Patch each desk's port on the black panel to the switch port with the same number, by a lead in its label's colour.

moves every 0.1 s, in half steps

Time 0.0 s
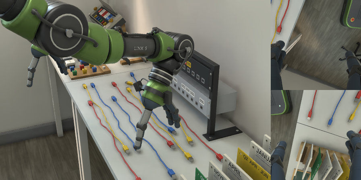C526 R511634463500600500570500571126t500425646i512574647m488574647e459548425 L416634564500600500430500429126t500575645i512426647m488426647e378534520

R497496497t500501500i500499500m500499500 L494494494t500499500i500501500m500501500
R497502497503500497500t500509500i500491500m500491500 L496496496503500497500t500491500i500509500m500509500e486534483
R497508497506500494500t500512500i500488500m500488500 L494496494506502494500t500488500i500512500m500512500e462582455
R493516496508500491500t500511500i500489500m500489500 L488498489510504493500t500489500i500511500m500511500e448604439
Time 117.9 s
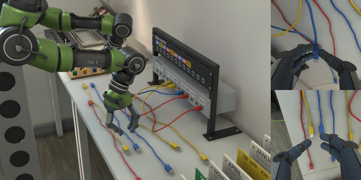C526 R488659510518598504592482535018t500482645i512517647m488517647e421572478 L483654606523597505410519540007t500513644i512489646m488488647e402580599

L531490511504542504500
L536496512504542507500
L538498512503542508500
L538502515502542510500
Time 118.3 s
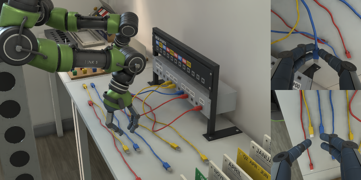C526 R488659510518598504592482535018t500482645i512517647m488517647e421572478 L490654608519598501423514562007t500513644i512489646m488488647e407580598

L541502515500542506500
L538504515500542503500
L538504515500542500500
L536502515499542499500
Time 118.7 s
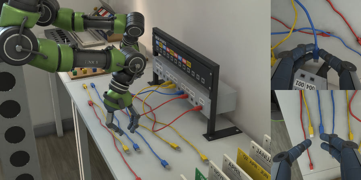C526 R488659510518598504592482535018t500482645i512517647m488517647e421572478 L497654610517599496442513580007t500513644i512489646m488488647e413581598

L537502513499542499500
L540502516499542499500
L546504519499538499500
L553504520499530499500
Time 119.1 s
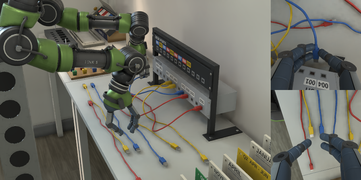C526 R488659510518598504592482535018t500482645i512517647m488517647e421572478 L505655613515598491464514592007t500513644i512489646m488488647e418581598

L556506520499520499500
L541502515
hold
hold
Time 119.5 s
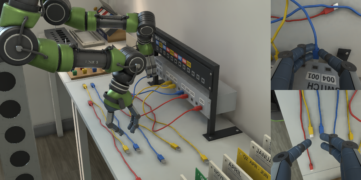C526 R488659510518598504592482535018t500482645i512517647m488517647e421572478 L512656616515598489470515594007t500513644i512489646m488488647e424580599

L497498500
hold
hold
L506498503501506499500
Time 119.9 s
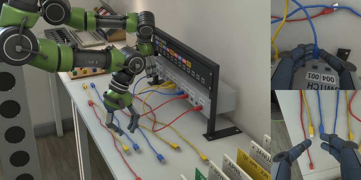C526 R488659510518598504592482535018t500482645i512517647m488517647e421572478 L512656616515598489470515594007t500513644i512489646m488488647e424580599

L514498505503510500500
L520498508503510500500
L523498508501506501500
L520498508501504501500
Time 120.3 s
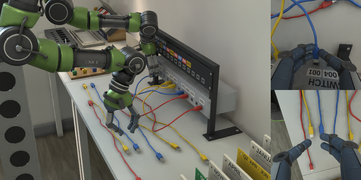C526 R488659510518598504592482535018t500482645i512517647m488517647e421572478 L515656617514598490475514596007t500513644i512489646m488488647e427580599

L520498508
L519498507
L520498508
L524498509
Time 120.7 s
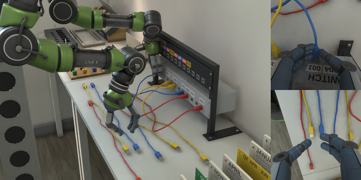C526 R488659509518598504592482535018t500482645i512517647m488517647e421572478 L518656618513599490476513596007t500513644i512489646m488488647e431580599

L524498509
L523498508
hold
hold
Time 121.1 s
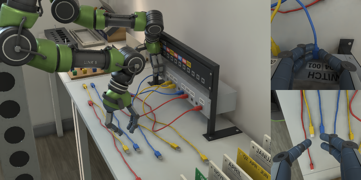C526 R487659509518598504592482535018t500482645i512517647m488517647e421572478 L519655619513599490476513596007t500512644i512489646m488488647e433579600

L514498505
L510498504
L504498501
L497500500
L493500499
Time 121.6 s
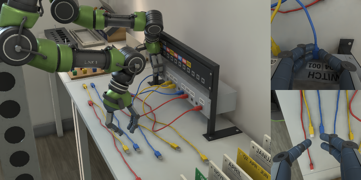C526 R488659509518598504592482535018t500482645i512517647m488517647e421572478 L519655619513599490476513596007t500512644i512489646m488488647e432579600

L491500497
hold
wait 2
L496500499t500485493i500512494m500515493
Lt500493497i500505497m500507496
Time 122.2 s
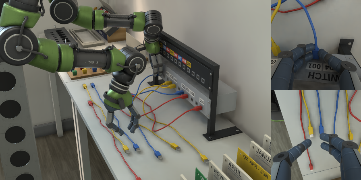C526 R488659510518598504592482535018t500482645i512517647m488517647e421572478 L519655619514598490476513596007t500513644i512489646m488488647e431579599

L497500500t500502501i500497500m500498499
L496496499t500505501i500494500m500495499
L487476496500498500500t500506501i500494500
L476458493499494499500t500505501m500496500
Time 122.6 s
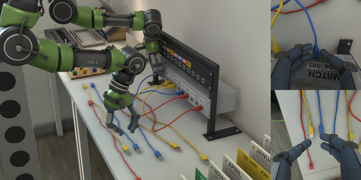C526 R488659510518598504592482535018t500482645i512517647m488517647e421572478 L518653618514599490475513596017t500518645i512484646m488484646e431580599

L457458495497482500500t500502500m500499500
L442470497499470501500i500500501
L431484500499460501500
L428492500499458501500
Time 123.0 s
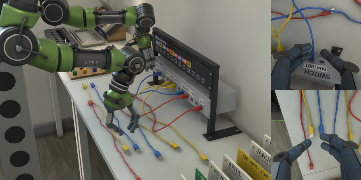C526 R488659510518598504592482535018t500482645i512517647m488517647e421572478 L508648618516598492457514589019t500519645i512483647m488483646e423580599

L428496503497456503500
L432498507497456503500
L435502513497456503500
L437506517499458501500
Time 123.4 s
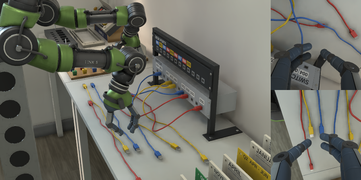C526 R488659510518598504592482535018t500482645i512517647m488517647e421572478 L496648619516599495435515574019t500519645i512483647m488483646e414581598

L438510521499458501500
L440512522497458500500
L440512525497460500500
L440512525497460500500
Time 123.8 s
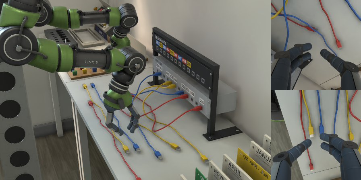C526 R488659510518598504592482535018t500482645i512517647m488517647e421572478 L485650624517598497418516555019t500519645i512483647m488483646e407580596

L440512525497460500500
L442514525497458500500
L442514525499458501500
L442512525499458501500
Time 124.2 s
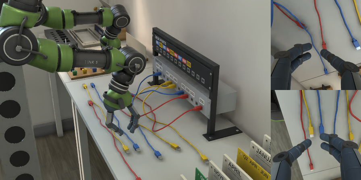C526 R488659510518598504592482535018t500482645i512517647m488517647e421572478 L474653628517598500406516531019t500519645i512483647m488483646e402580593

L441512524497460500500
L441512524497460500500
L441512524497460500500
L442512525499458499500
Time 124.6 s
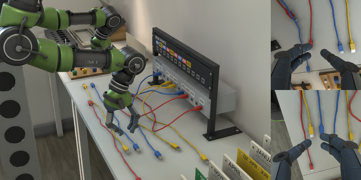C526 R488659510518598504592482535018t500482645i512517647m488517647e421572478 L464655633517598503402517506019t500519645i512483647m488483646e399579589

L442512525499458499500
L441514524499460499500
L441512524497460500500
L441512524499460501500
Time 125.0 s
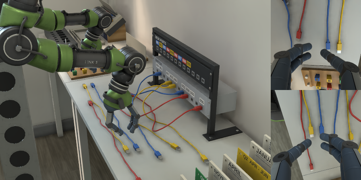C526 R488659510518598504592482535018t500482645i512517647m488517647e421572478 L453657637517598506404518481019t500519645i512483647m488483646e398578583

L448512522500464500500
L458510518500470500500
L475506512500480500500
L489502506
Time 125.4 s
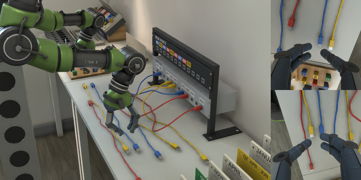C526 R488659510518598504592482535018t500482645i512517647m488517647e421572478 L447659640516598508408518464019t500519645i512483647m488483646e400577579

hold
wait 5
L503500500
hold
hold
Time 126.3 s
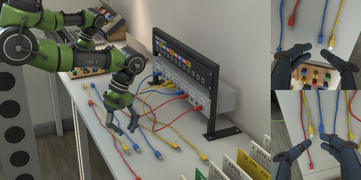C526 R488659510518598504592482535018t500482645i512517647m488517647e421572478 L447659640516598509408518464019t500519645i512483647m488483646e400577579

hold
L501518490502500507500t500502500i500498499m500498500
L505538480502500516500
L508556474503500520500
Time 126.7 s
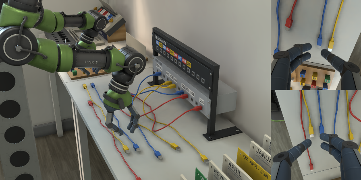C526 R488659510518598504592482535018t500482645i512517647m488517647e421572478 L447662639512599509408514464021t500520645i512482646m488482646e400578581

L511562474502500521500i500499500
L508556480503498517500
L505546489502498510500
L503536494
